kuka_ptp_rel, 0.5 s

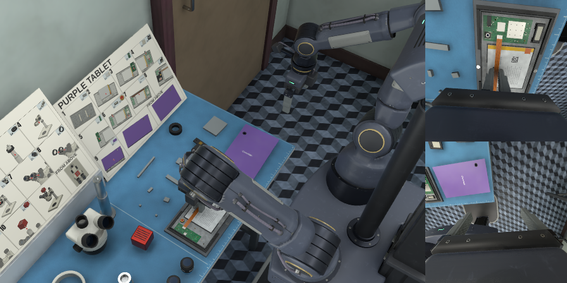R joints 1 -1 6 122 -23 62 17, 322 -239 1012, 0 0 -100, 0 -100 0, 110. L joints 2 41 11 115 -48 38 -42, 409 149 831, -1 0 -100, -100 1 1, 9. Torso joints 513. Base. Camera -15 768 2161, 31 -51 -80, -84 -55 2

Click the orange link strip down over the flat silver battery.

L: PTP_REL {A1 0.11, A2 -0.10, A3 -0.42, A4 0.49, A5 -0.48, A6 -1.05, A7 0.64}
L: GRIP(15.3)
